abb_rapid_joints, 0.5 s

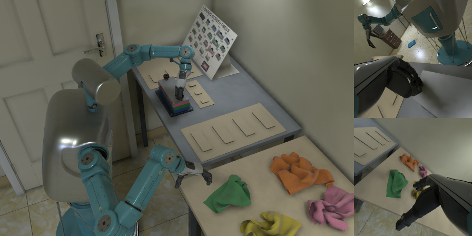R joints 125 84 -76 123 86 -88 39, 474 -370 194, 0 0 -100, 100 0 0, 96, tips 15 -12 123, 21 106 124, 4 106 125. L joints 115 44 -92 70 132 -94 -84, 556 246 112, 0 -1 -100, 41 91 0, 25, tips 15 -27 124, 24 -67 125, 6 -67 125. Torso joints 156. Base. Camera 273 -1202 1318, 13 72 -68, 98 -20 -2
T_ROB_R: MoveAbsJ [125.1,83.7,-76.2,122.6,86.1,-87.6,38.7], vmax, fine, tool0;
T_ROB_R: g_MoveTo 96.0;
T_ROB_R: Set_thumb [15.0,-12.0,123.1];
T_ROB_R: Set_index [21.2,105.6,124.3];
T_ROB_R: Set_middle [4.0,106.3,125.3];
T_ROB_L: MoveAbsJ [115.5,44.4,-91.5,70.1,131.9,-94.4,-84.5], vmax, fine, tool0;
T_ROB_L: g_MoveTo 25.0;
T_ROB_L: Set_thumb [14.9,-26.8,124.4];
T_ROB_L: Set_index [24.0,-67.1,125.1];
T_ROB_L: Set_middle [5.5,-66.6,125.0];
Set_torso [156.4];
Set_base [0.0,0.0,0.0];

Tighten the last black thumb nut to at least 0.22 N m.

T_ROB_R: MoveAbsJ [124.7,83.8,-76.6,122.7,85.9,-87.1,38.8], vmax, fine, tool0;
T_ROB_L: MoveAbsJ [115.8,38.4,-93.7,62.5,132.5,-103.0,-97.8], vmax, fine, tool0;
T_ROB_L: g_MoveTo 10.6;
T_ROB_L: Set_thumb [15.4,-44.1,119.8];
T_ROB_L: Set_index [22.0,-57.8,122.8];
T_ROB_L: Set_middle [5.6,-58.3,121.8];
Set_torso [158.8];
Set_base [0.0,0.1,0.0];
